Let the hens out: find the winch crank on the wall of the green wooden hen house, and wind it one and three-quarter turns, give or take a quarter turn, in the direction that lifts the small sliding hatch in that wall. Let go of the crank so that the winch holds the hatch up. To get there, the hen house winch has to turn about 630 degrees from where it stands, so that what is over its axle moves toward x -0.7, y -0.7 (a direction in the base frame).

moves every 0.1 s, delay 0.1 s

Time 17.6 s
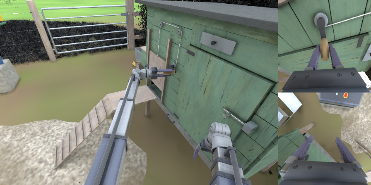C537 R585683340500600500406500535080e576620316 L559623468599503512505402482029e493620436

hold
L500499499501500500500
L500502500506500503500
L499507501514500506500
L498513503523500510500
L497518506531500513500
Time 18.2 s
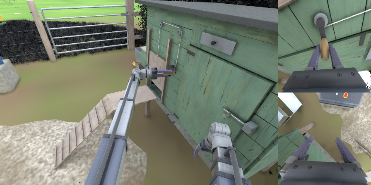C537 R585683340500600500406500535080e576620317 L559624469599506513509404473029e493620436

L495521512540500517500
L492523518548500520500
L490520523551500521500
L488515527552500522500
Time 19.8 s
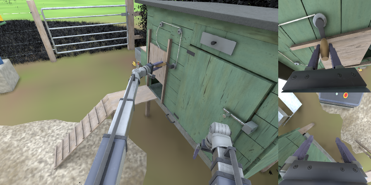C537 R585683340500600500406500535080e576620316 L546619499579497562488597520029e493620435

L508468482550501520500
L510472476551501521500
L512477472552501522500
L514484468553501522500
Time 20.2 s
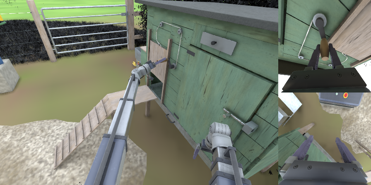C537 R585683340500600500406500535080e576620316 L548607493583478552465551578029e493620436

L515491466552501522500
L515499466552501523500
L514507467552500523500
L513515470552500523500
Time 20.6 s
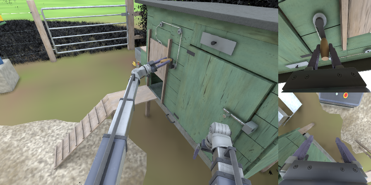C537 R585683340500600500406500535080e577620316 L553604481591473532461471587029e493620436

L511519474549500522500
L508521481542500519500
L506519487532500515500
L504515492524500512500
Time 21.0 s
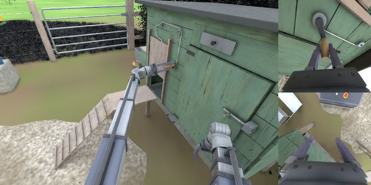C537 R585683340500600500406500535080e576620317 L558611471597484516478412542029e493620436

L502511495515500508500
L501506497507500505500
hold
hold
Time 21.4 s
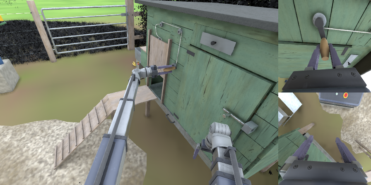C537 R585683341500600500406500535080e576620317 L559615469599491513489402517029e493620436

hold
L500502499498500501540
L500502499498500501540
L500502499498500501540
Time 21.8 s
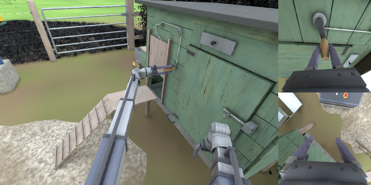C537 R585683341500600500406500535080e576620317 L559615469599491513489402517029e494620436

L500501500499500501540
L500501500499500501540
L500499499499500500540
hold
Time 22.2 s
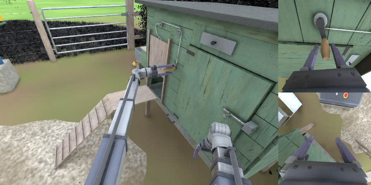C537 R585683340500600500406500535080e576620316 L559616469599492513490402518049e493620436

hold
hold
hold
L495499498
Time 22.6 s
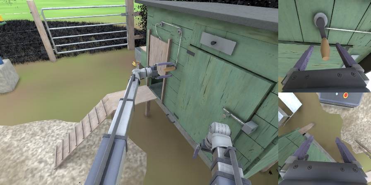C537 R585683340500600500406500535080e576620317 L559616469599492513490402518080e493620436

L484499493
L471499487
L461499482
L455499481
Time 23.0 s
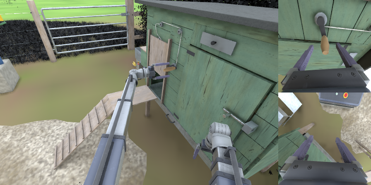C537 R585683340500600500406500535080e576620317 L552616466599492513490402519080e488620433

L455499481
L462499483
L471499486
L481499491
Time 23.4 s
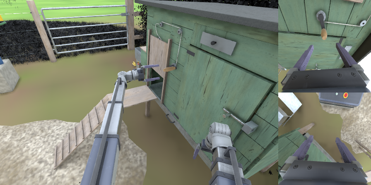C537 R585683340500600500406500535080e577620317 L534616458599492513490402519080e472620425

L492499496
hold
hold
hold
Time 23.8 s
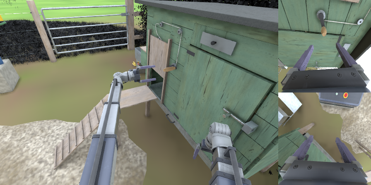C537 R585683340500600500406500535080e576620317 L529616456599492513490402519080e467620423

hold
hold
hold
hold
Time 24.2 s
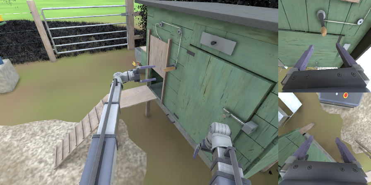C537 R585683340500600500406500535080e576620317 L529616456599492513490402519080e467620423

hold
hold
hold
hold
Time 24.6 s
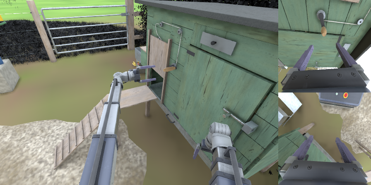C537 R585683340500600500406500535080e576620317 L529616456599492513490402519080e467620423

done
